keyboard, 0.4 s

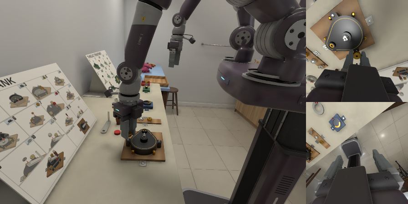R 131 129 897, 0 100 0, 40 0 92, 94. L -66 321 467, -1 100 0, -63 0 -78, 24. Base. Camera 387, 3 38 92, 100 -7 0

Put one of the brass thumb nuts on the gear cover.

L> f6 w2 x23
